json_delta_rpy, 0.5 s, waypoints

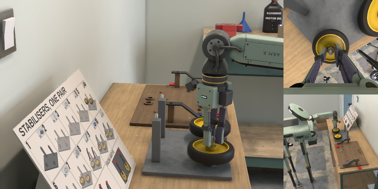R 620 298 90, 0 1 -100, -68 -73 -1, 25. Base. Camera 785 1391 551, 2 -95 -30, -100 -2 0

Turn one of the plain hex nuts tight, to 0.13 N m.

{"arm": {"position": {"x": 0.1, "y": -0.1, "z": -0.3}, "rotation": {"roll": 0.0, "pitch": 0.0, "yaw": 61.9}}, "base": {"forward": -0.1, "left": 0.0, "turn_left": 0.0}}
